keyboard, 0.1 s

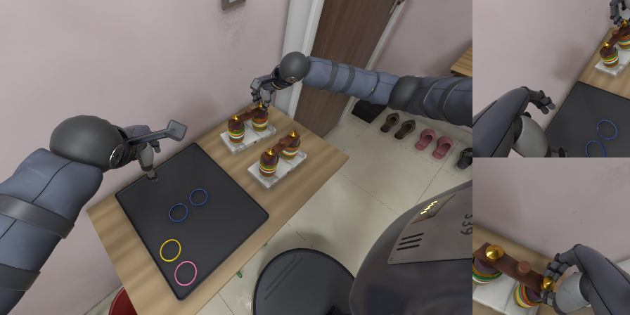R 72 512 584, 0 100 0, -48 -1 88, 16, tips 14 31 124, 24 62 125, 6 61 125, -10 43 56, -22 41 51. L -198 393 265, 0 100 0, 27 0 -96, 64, tips 15 -7 124, 24 -86 126, 6 -86 126, -10 -40 66, -21 -38 59. Base. Camera 645, -3 82 57, 100 3 0

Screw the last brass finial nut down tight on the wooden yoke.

R> e3 x15 L> x1
